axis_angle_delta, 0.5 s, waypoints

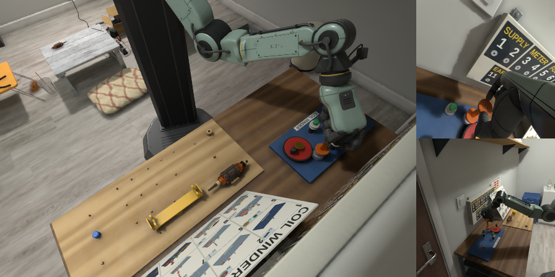R 645 421 135, 0 0 -100, 100 7 0, 19, tips 22 30 129, 23 82 131, 8 54 78, -13 51 69. Base. Camera 902 35 673, -54 9 -84, 23 97 -5

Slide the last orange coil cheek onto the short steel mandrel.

position: 0.0 0.0 -1.2; gripper: 0.3; thumb: 0.0 0.2 -0.1; index: 0.0 -0.4 -0.2; middle: 0.0 0.0 0.0; ring: 0.0 0.0 0.1
base: 0.0 0.0 0.0
